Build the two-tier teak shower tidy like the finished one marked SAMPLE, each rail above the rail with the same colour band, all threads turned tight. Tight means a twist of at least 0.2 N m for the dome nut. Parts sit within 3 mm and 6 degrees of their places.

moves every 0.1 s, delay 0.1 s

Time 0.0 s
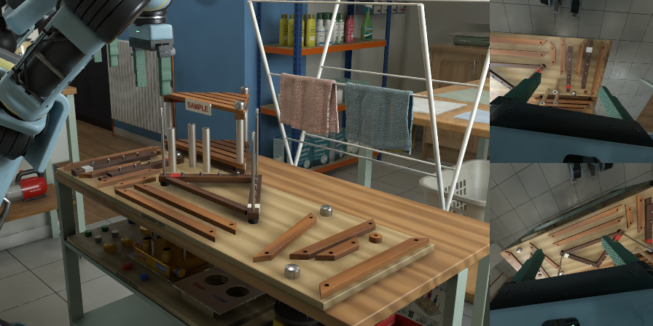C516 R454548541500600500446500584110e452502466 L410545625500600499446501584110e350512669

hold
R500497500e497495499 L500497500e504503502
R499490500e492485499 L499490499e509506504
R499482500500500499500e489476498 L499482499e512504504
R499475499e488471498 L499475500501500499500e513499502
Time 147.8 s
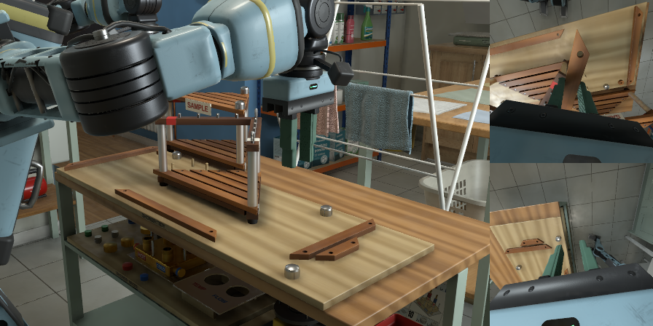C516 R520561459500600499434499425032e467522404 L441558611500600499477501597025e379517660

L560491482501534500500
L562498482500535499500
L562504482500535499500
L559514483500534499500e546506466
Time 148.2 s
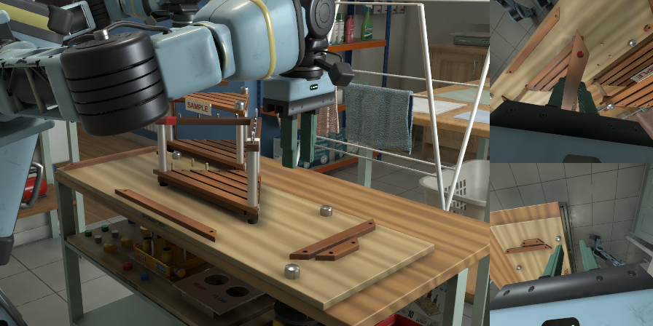C516 R521561458500600499434499425032e467522404 L468554603499600499529501596025e403513649

L554524484500533499500e539510467
L545529488500529499500e532514471
L533529492501521499500e522515478
L518526496500512499500e512513489
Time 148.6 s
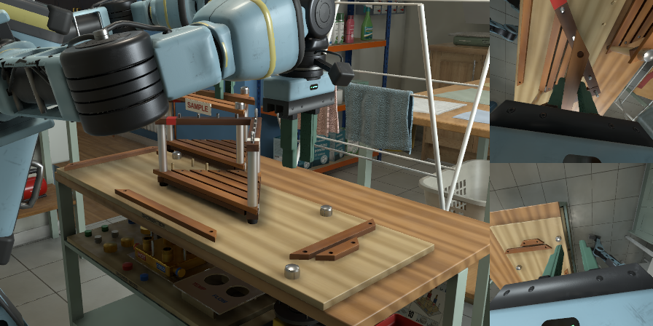C516 R521561458500600499434499425032e467522404 L489564596498600499568502573025e421517634

L507521499500505499500
L502513501
hold
hold
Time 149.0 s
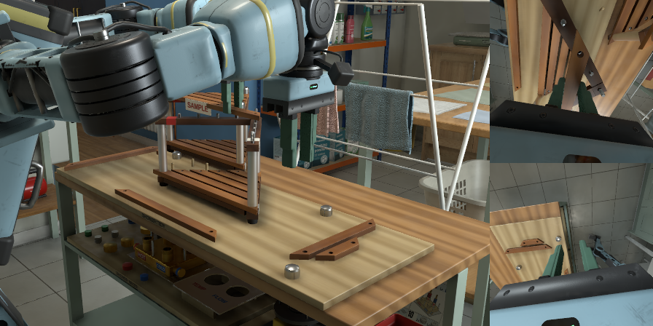C516 R520561459500600499434499425032e467523404 L492571596499600499574501568025e424521631

hold
hold
L500506501
L500511501499500499500
L500513500
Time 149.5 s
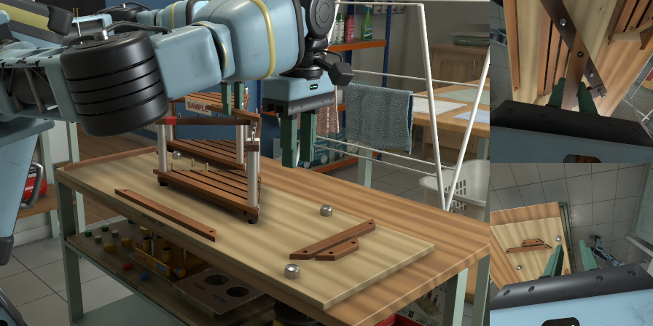C516 R520561458500600499434499425032e467522404 L492573596499600499573501568025e424522631

L500510500500500500500
L500506500
hold
hold
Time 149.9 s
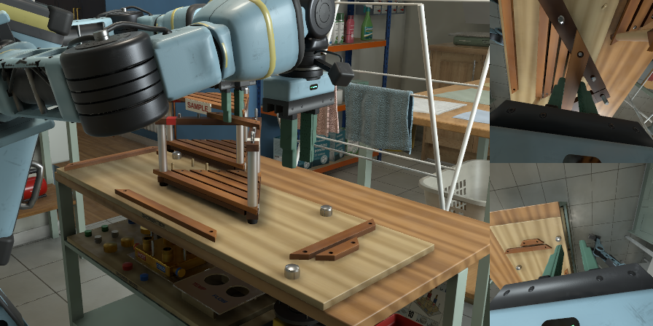C516 R520561458500600499434499425032e467523404 L493576596500600499573501568025e424525632

L500501500500500500510
hold
hold
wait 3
L498488502500499500500
